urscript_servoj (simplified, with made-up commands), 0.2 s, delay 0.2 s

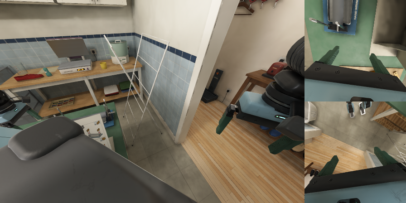R joints 101 29 -62 116 -76 114 -90, 346 -116 1193, 0 0 -100, 0 100 0, 110. L joints 36 121 -81 80 -32 56 -110, 113 746 1004, 11 -13 -98, -75 -66 1, 95. Torso joints 505. Base. Head 27 40. Camera 105 39 1440, 68 35 -64, 45 -89 0
right: servoj([1.7711, 0.5145, -1.0891, 2.0291, -1.3247, 1.9978, -1.5684])
right: rq_move(0)
left: servoj([0.6320, 2.1036, -1.4142, 1.3973, -0.5601, 0.9689, -1.9130])
left: rq_move(36)
set_torso([0.505])
set_base([0.000, 0.000, 0.0000])
set_head([0.4713, 0.6973])

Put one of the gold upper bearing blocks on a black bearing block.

left: servoj([0.9155, 2.0923, -1.8431, 1.2382, -0.3492, 1.0399, -2.1952])
